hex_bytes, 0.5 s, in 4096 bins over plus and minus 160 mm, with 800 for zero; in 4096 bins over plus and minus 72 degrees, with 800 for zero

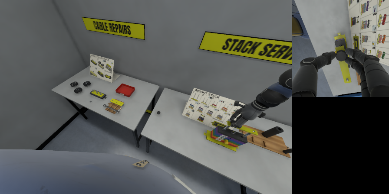R 579 594 297, -1 100 0, 67 0 74, 26, tips 0 -25 177, 15 24 178, -15 24 179. Base. Camera 882, 0 75 66, 100 1 0

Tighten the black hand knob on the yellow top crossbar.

7E480D7F47FA800365C198007BD802800848802800831803800800800
